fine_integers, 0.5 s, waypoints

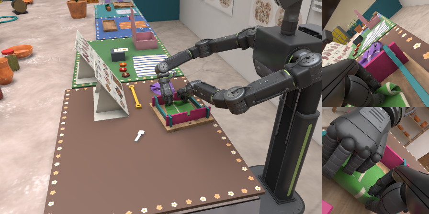R 541 -244 52, 0 0 -100, -6 100 0, 0, tips 13 29 105, 21 42 105, 6 42 105, -8 35 48, -18 35 44. L 450 -255 51, 5 -22 -98, -22 95 -22, 0, tips 12 -29 105, 18 -41 105, 5 -43 105, -8 -35 48, -18 -35 43. Base. Camera 861 1066 851, -17 -84 -52, -98 22 -2
54077,-24371,5154,877,-31373,-9,4,1277,2934,10455,2087,4168,10511,581,4228,10470,-849,3549,4785,-1847,3468,4390,45047,-25466,5107,-3547,30802,-3437,26,1194,-2928,10476,1809,-4147,10529,514,-4281,10478,-841,-3544,4767,-1828,-3503,4339,0,0,0

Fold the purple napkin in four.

54040,-24361,5122,872,-31388,55,2493,1277,2034,10455,1955,5830,10467,562,5818,10521,-840,3401,5433,-1747,3268,4891,45071,-25454,5138,-3570,30766,-3473,2497,1294,-2028,10476,1988,-5866,10504,560,-5805,10502,-841,-3344,5467,-1827,-3382,4844,-1,8,2
